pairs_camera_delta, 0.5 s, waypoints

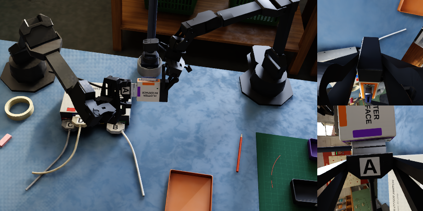R -105 -52 1220, 37 -41 83, -7 88 47, 61. L 17 -57 1221, -35 83 43, 1 46 -89, 27. Camera 1835, 6 -65 -76

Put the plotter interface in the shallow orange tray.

R: position x=+3 y=+1 z=-1 rotation rx=-0.4 ry=+0.2 rz=+0.7 grip=-7 | L: position x=+1 y=+1 z=-1 rotation rx=-0.1 ry=-0.1 rz=-0.3 grip=-10
